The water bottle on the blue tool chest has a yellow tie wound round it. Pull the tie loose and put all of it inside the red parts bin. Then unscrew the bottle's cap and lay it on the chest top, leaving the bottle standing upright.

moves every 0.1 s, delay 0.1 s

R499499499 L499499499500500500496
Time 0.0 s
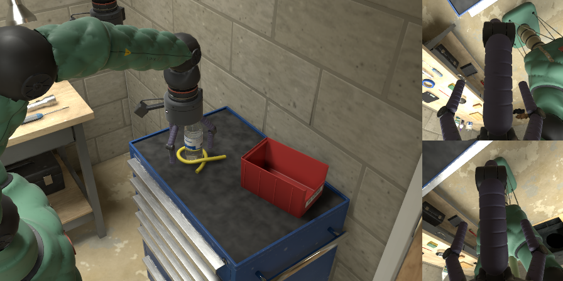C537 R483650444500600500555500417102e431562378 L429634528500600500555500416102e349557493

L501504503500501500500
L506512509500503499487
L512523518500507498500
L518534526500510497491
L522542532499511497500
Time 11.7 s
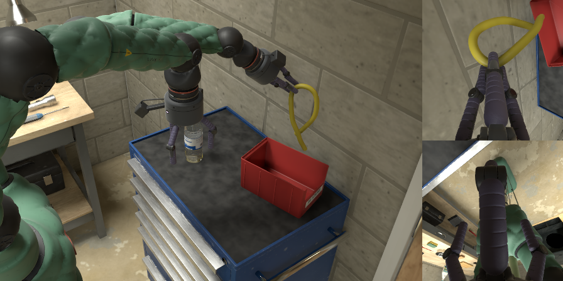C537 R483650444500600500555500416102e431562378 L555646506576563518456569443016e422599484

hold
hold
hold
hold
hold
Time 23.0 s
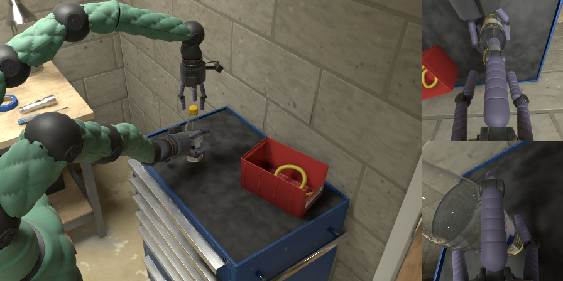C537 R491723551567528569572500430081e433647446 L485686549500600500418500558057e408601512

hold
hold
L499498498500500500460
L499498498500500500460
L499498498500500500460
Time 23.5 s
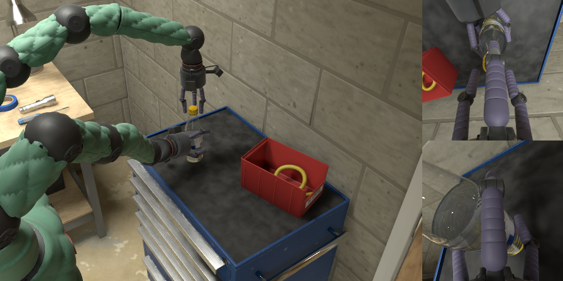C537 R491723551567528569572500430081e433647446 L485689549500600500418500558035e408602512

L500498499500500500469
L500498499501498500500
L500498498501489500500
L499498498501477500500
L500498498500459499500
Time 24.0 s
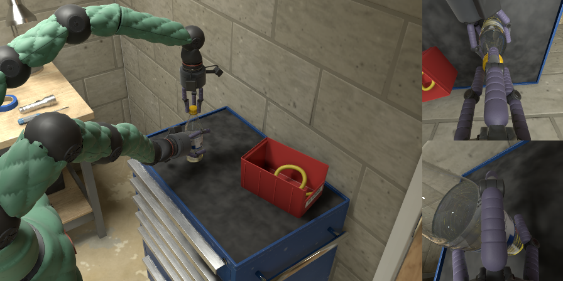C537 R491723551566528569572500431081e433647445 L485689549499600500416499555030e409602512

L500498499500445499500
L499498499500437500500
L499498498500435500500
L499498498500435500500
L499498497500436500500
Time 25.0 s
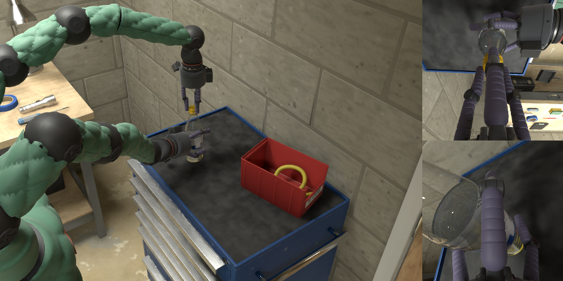C537 R491723551567528569572500430081e433647446 L485688549500600500477500403030e408602512

L499498497499436500500
L500498498499436500500
L500498498499436499500
L500498498499436499500
L500498497499435499500
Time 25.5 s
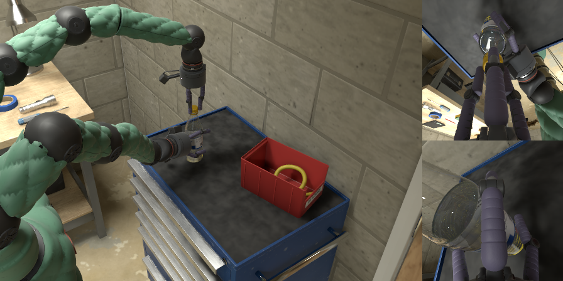C537 R491723551567528569572500430081e433647446 L485688549499600500562501422030e409603512

L500498498499435499500
L500498498499435499500
L500498498500436499500
L500498498500436499500
L500498498500436498500
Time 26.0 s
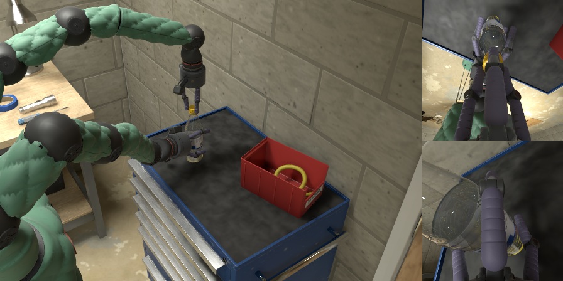C537 R491723551567528569572500430081e433647446 L485688549499600500599501511030e408603512

L500498498500436498500
L500498498500436499500
L500498498500437499500
L500498498500446499500e502502502
L499497499500459499500
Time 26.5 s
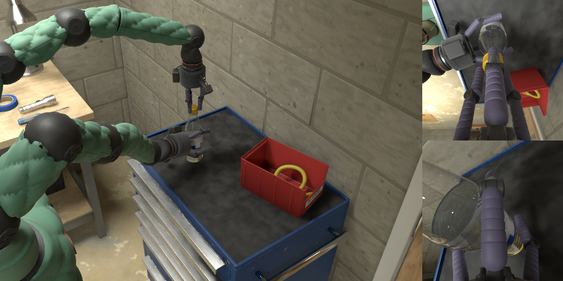C537 R491723551567528569571500430081e433647446 L485688548500600500536500593030e408603512

L499494499500476500500
L500492498
L500492498
hold
hold
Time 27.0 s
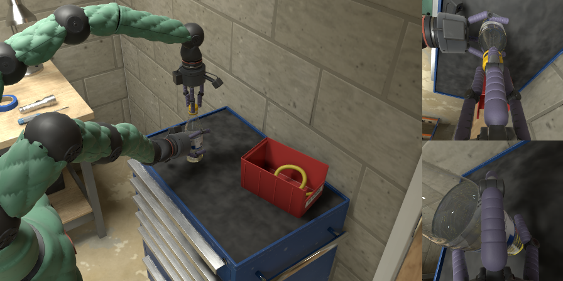C537 R491723551567528569572500430081e433648446 L485686548500600500508500600030e408602512

hold
L499489497
L501481493
L506481477
L511490459
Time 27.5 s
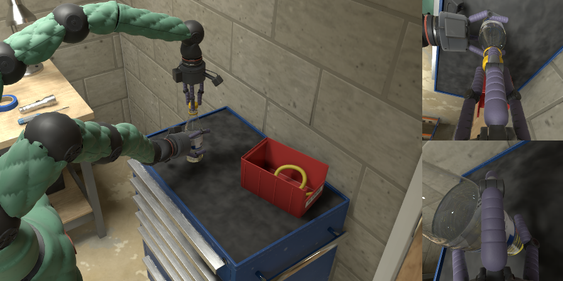C537 R491723551567528569572500430081e433647446 L485683548500600500508500600030e407600511

L515498445
L517502440
R500498498 L517510440
L516519445
L512534455
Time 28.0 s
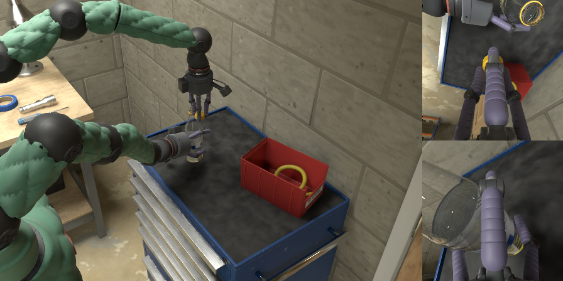C537 R491723551567528569572500430081e433648446 L491683526500600501508499600030e410595502

L509546467
L504555480
L501559490
L499560497
R499498499 L499561498
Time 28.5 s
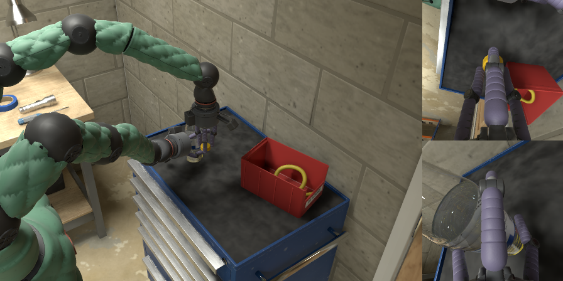C537 R491723551567528569571501430081e433648446 L495704513500600500508500600030e417604498

L499560499
L499558499
L499548499
L499536499
L499525499
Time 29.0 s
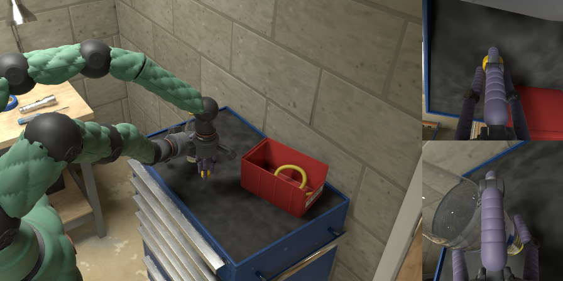C537 R491723551567528569571500430081e433647446 L495731512499600500508500600030e422621499

L499518499
L499511499
hold
hold
hold
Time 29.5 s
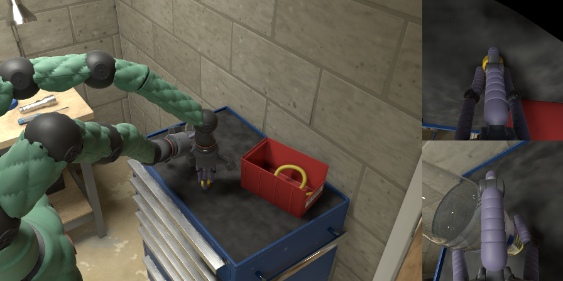C537 R491723551567528569572500430081e432648446 L495740512500600500508500600030e424628499

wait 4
L499498499
hold
hold
R500498498501500500520 L499498499500500500526
hold
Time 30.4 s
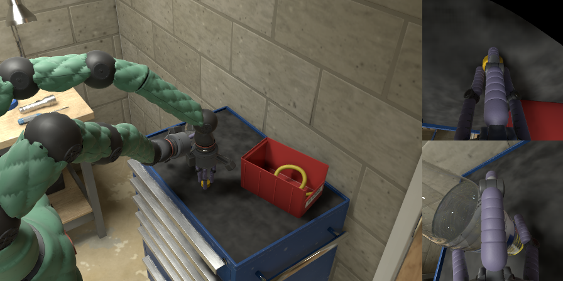C537 R491723551567528569572500430081e433648446 L495739513500600500508500600030e424627499

hold
hold
R499498499
hold
hold
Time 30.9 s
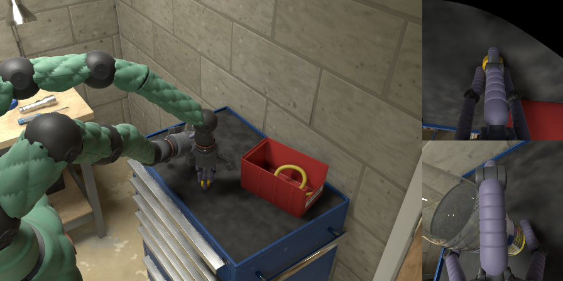C537 R491723551567527569571501430101e433648446 L495739513500600500508500600032e424627499

hold
hold
hold
R496496495 L499493499
R490494488 L499483499
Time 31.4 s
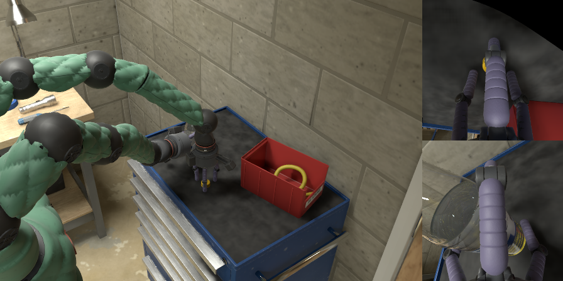C537 R491723551567527569572501430101e433648446 L495739513500600500508500600056e424627499

R483491481 L500469497
R477488475 L500457494
R474486471 L502449490
R472484467 L503445487
R470482466 L503449485
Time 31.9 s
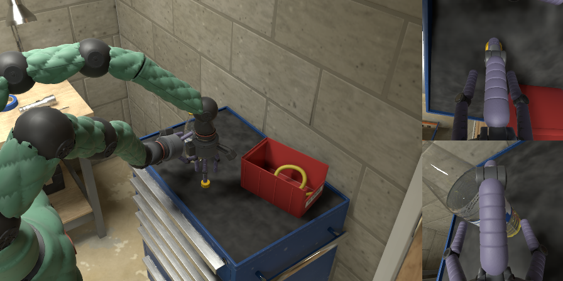C537 R483720543567527569572501430101e430640441 L495726511500600500508500600056e421617498

R468480465 L503458487
R471481467 L501472490
R475484472e493475487 L500485495
R483488481e497481494
R491493490
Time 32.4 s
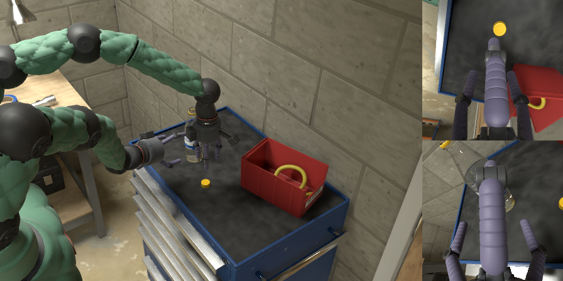C537 R470712529567527569572501430101e425627433 L496710506500600500508500600056e419607495

hold
hold
hold
hold
hold
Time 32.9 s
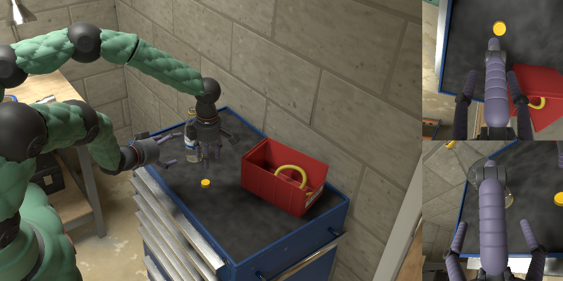C537 R468711527567527569572501430101e425624432 L496710507500600500508500600056e419607495

hold
hold
hold
hold
hold
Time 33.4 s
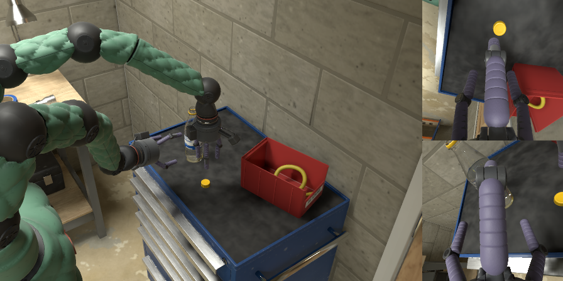C537 R468711527567527569572501430101e425624432 L496709507500600500508500600056e419607495

done
